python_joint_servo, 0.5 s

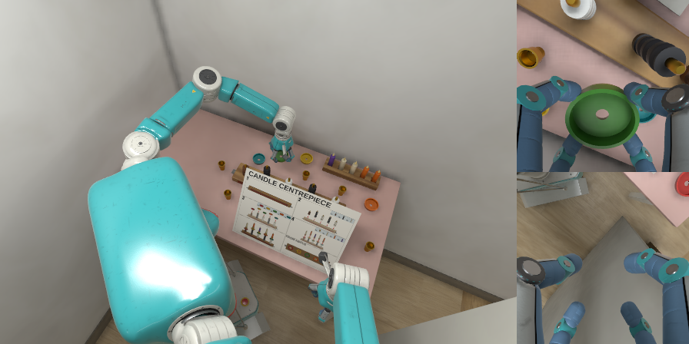R joints 143 75 -144 130 119 -56 108, 337 -299 316, 0 1 -100, 55 -84 -1, 51, tips 0 -32 124, 33 0 123, 0 32 123, -32 0 123. L joints 83 54 -92 86 -84 70 -110, 516 262 169, 1 0 -100, -92 -39 0, 52, tips 0 32 123, 33 0 123, 0 -33 123, -33 0 123. Torso joints 547. Base. Camera 106 -351 1177, 24 48 -84, 89 -45 0
right.servo_j([2.504, 1.305, -2.521, 2.265, 2.069, -0.969, 1.877])
right.gripper.move(0.051)
right.move_thumb(0.000, -0.032, 0.124)
right.move_index(0.033, 0.000, 0.123)
right.move_middle(0.000, 0.032, 0.123)
right.move_ring(-0.032, 0.000, 0.123)
left.servo_j([1.446, 0.938, -1.600, 1.499, -1.465, 1.225, -1.918])
left.gripper.move(0.052)
left.move_thumb(0.000, 0.032, 0.123)
left.move_index(0.033, 0.000, 0.123)
left.move_middle(0.000, -0.033, 0.123)
left.move_ring(-0.033, 0.000, 0.123)
torso.move(0.547)
base.move(0.000, 0.000, 0.000)

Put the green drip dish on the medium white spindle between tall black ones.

right.servo_j([2.505, 1.305, -2.522, 2.265, 2.070, -0.969, 1.877])
right.move_index(0.032, 0.000, 0.123)
left.servo_j([1.574, 0.794, -1.584, 1.520, -1.414, 1.294, -1.738])
left.gripper.move(0.037)
left.move_thumb(0.000, 0.016, 0.117)
left.move_index(0.010, 0.000, 0.114)
left.move_middle(0.000, -0.010, 0.114)
left.move_ring(-0.010, 0.000, 0.114)
